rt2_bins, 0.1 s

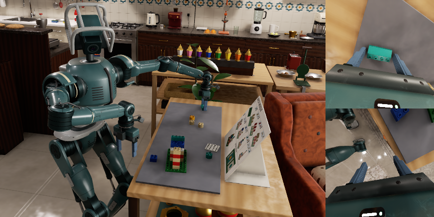R 354 -129 86, 0 0 -100, 100 0 0, 75. L 359 696 29, -1 0 -100, 56 -83 0, 78. Base. Camera 1107 -1067 811, -48 79 -39, 85 53 3

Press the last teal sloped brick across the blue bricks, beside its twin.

0 128 128 128 128 128 128 82 128 128 128 128 128 128 73 128 128 128
